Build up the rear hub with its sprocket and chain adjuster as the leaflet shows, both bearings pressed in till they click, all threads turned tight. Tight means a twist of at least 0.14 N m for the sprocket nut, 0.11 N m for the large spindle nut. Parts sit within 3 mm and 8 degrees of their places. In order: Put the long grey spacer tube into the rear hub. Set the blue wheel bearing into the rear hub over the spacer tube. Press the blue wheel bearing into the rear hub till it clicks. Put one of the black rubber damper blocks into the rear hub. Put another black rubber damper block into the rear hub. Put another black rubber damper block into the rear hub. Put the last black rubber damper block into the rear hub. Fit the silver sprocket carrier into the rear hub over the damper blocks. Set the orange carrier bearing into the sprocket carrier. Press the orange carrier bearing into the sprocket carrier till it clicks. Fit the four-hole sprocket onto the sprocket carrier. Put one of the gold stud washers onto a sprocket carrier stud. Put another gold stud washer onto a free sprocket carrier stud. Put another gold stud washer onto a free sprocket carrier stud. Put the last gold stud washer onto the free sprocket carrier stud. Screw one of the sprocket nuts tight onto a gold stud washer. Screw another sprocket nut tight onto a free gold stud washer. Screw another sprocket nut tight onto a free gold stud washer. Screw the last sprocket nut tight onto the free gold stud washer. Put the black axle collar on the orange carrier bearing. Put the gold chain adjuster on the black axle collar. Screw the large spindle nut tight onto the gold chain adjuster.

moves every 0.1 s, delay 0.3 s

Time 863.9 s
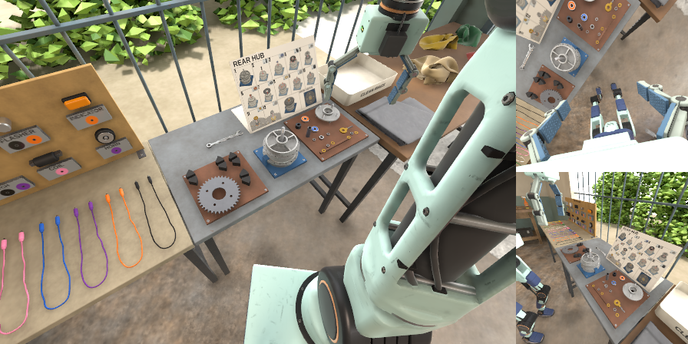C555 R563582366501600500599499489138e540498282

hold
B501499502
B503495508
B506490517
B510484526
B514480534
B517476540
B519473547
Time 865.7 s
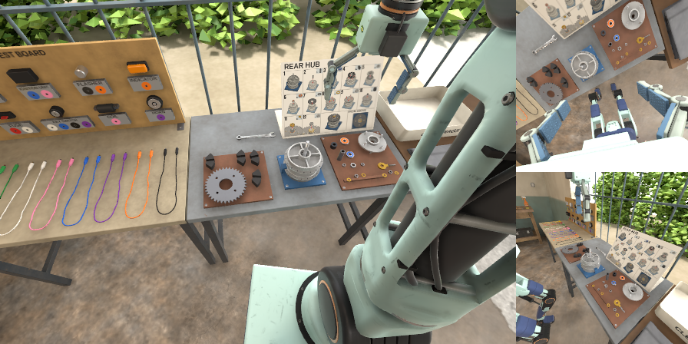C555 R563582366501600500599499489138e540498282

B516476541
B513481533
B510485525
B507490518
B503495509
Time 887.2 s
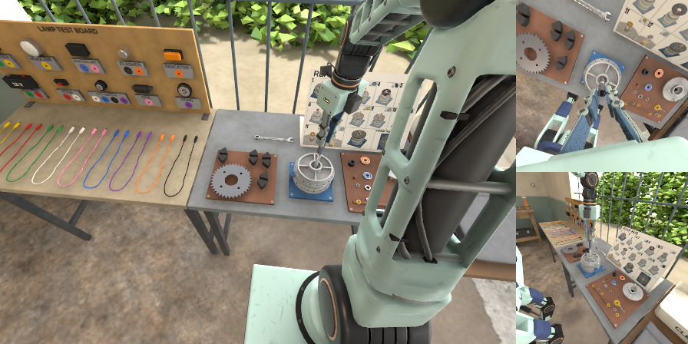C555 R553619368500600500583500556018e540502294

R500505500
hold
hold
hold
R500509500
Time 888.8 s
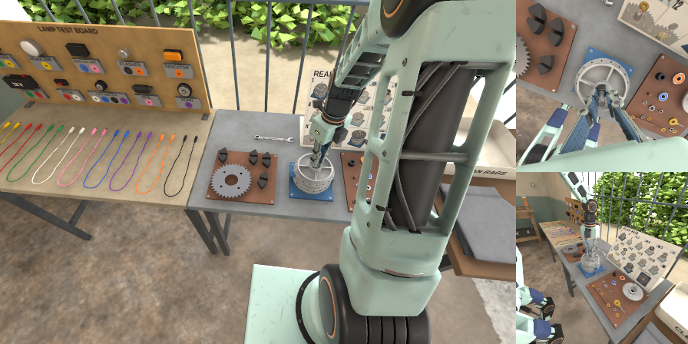C555 R553645368500600500583500556018e541511310

R500499501500500500509
hold
hold
hold
hold
hold
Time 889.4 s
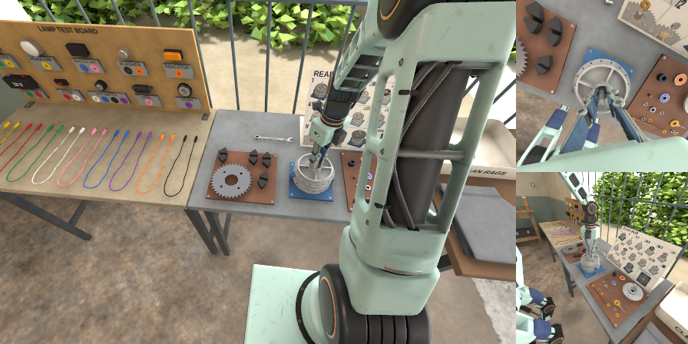C555 R553646368500600500583500556026e541511310

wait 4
R500488500
R500474500
R500463500
R503460500500501500519
R519467502500503500500
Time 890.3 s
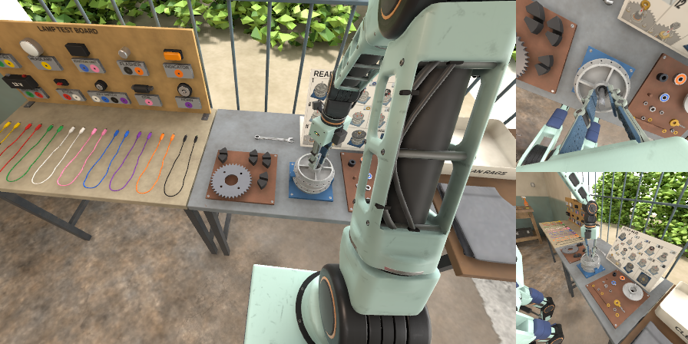C555 R553644368500600500583500556027e541510308

R538481503500505500500
R552503504500508500500
R558520504500510500500
R557532504500510500500e521520529
R556536504500510500500
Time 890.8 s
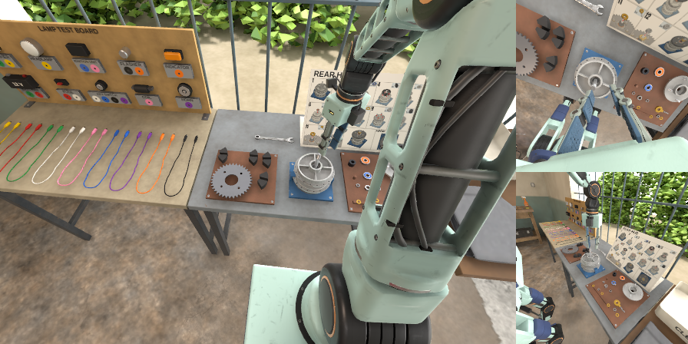C555 R564627369500600501586500552046e545506301

R553539504500510500500
R551541504500510499500
R544541503501509499500
R535539503501507499500
R523532502501505499500
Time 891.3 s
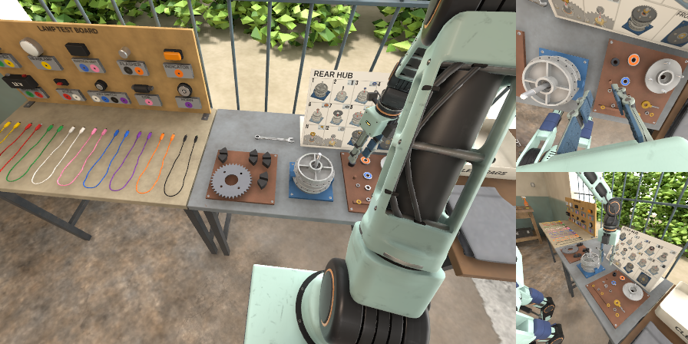C555 R594645371499600499594501535046e559519317

R513523501501503499500
R504511501
hold
R499500501500500500500
hold
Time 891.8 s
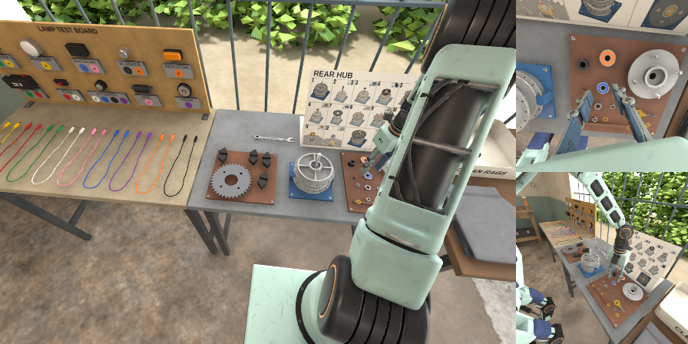C555 R607661372500600500597500525046e567529323

hold
hold
R500500500
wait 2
R500508499
R500515498
R500516499
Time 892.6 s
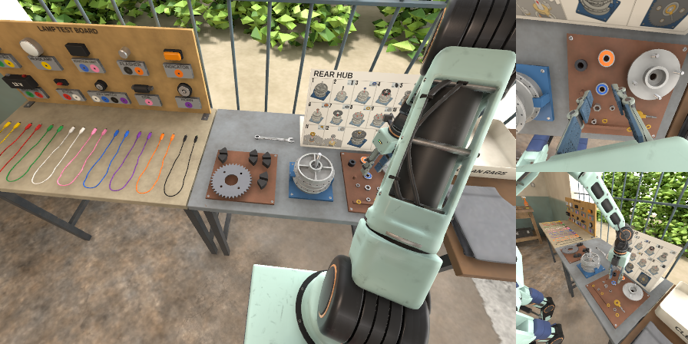C555 R608662372500600500597500525046e568529324

R500513500
R500507500
hold
hold
R500500500500500500484
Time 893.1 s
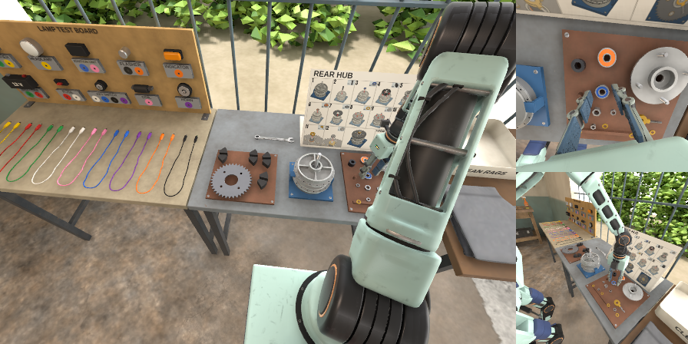C555 R608669372500600500597500525046e569533326

hold
hold
hold
hold
hold
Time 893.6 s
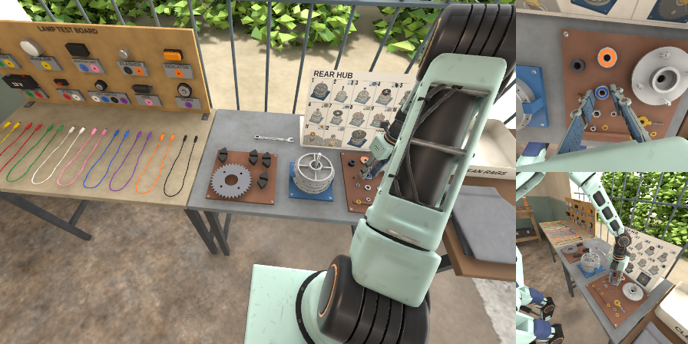C555 R607669372500600500597500525032e569533326

R500488500500500500497
R498473500
R491457499
R482449499
R471446500
R461449500e466469477
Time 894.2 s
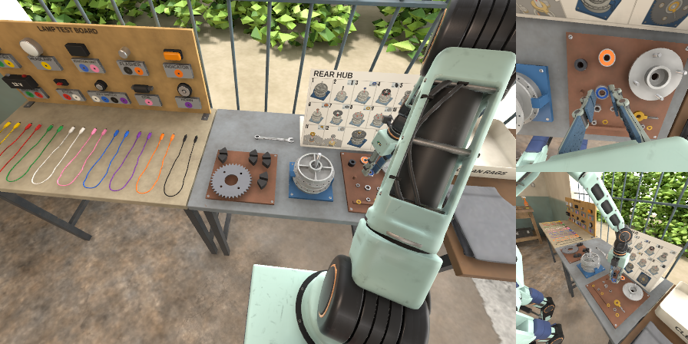C555 R606658371500600500597500525031e566527322

R452457500
R444464500
R441471499
R439476500
R442484500
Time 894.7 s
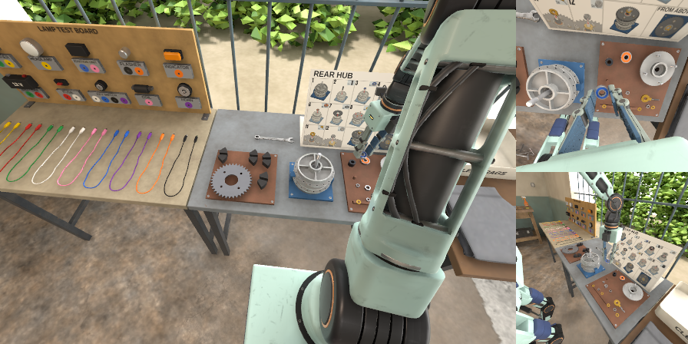C555 R584633371500600501597500525031e549511309

R447490500
R460496500
R474501499
R487503500
hold
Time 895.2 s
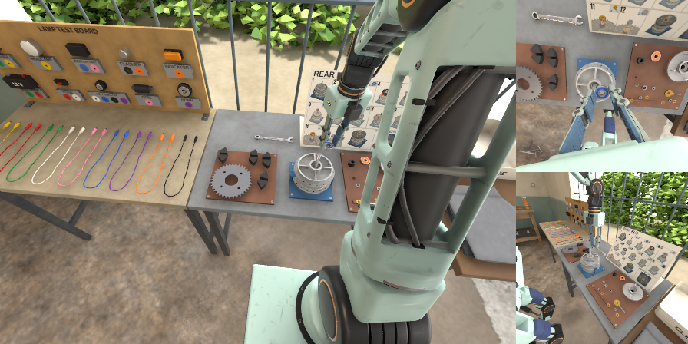C555 R557625372500600501597500525031e539505301

hold
hold
hold
hold
hold
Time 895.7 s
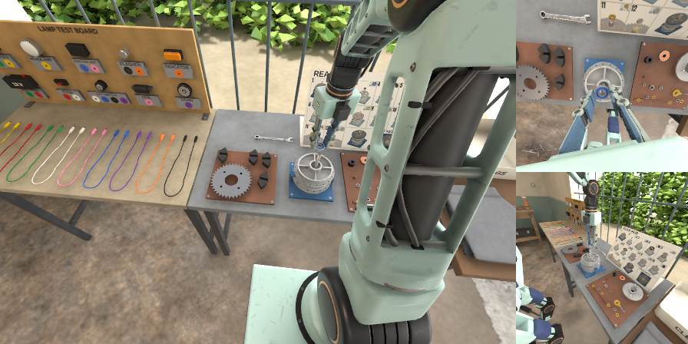C555 R552626371500600500597500525031e537505300

R500501499
R501502497
R501503496
R501503496
R501504496
R501504496
R501503496
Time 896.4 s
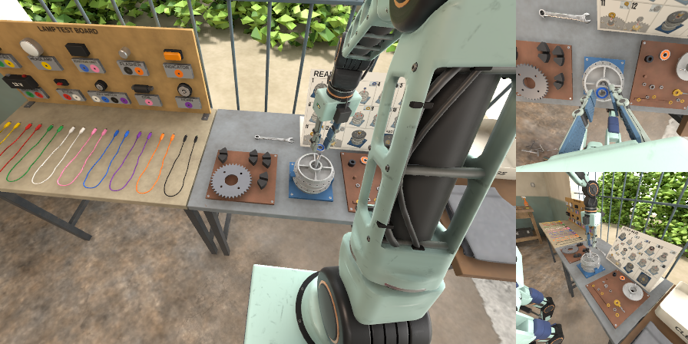C555 R552627370500600500597500525031e537505300

R501503496
R501505498
R500506499
R500505500
R500503500
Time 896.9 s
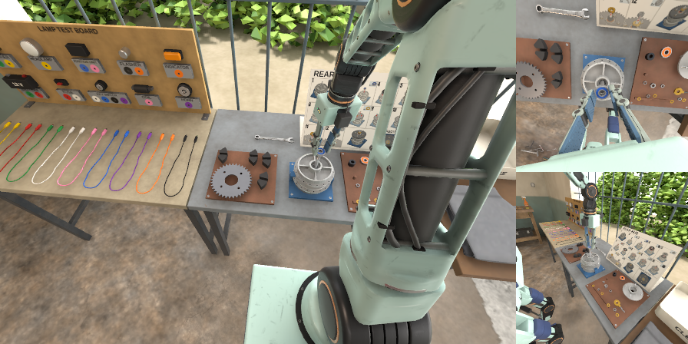C555 R553629368500600501597500525031e538505300

hold
hold
R500501500
R500510500
R500520500
R500527500
